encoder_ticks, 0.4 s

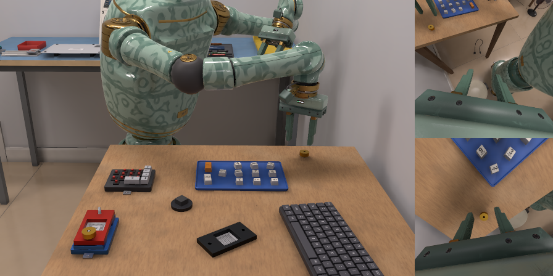R joints 99 20 -76 68 -143 121 91, 649 -137 66, -1 -1 -100, -100 -7 1, 47. L joints 76 62 -41 134 -96 94 -56, 399 147 177, -7 -64 -76, -99 10 0, 47. Torso joints 159. Base. Camera 1041 -1162 531, -51 76 -40, 83 55 0
3176,2274,1182,2818,417,3420,3084,47,2908,2755,1581,3570,958,3116,1412,47,159,0,0,2048

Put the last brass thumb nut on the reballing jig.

3177,2198,1150,2730,447,3364,3103,47,2908,2755,1583,3570,959,3116,1412,47,159,0,0,2048
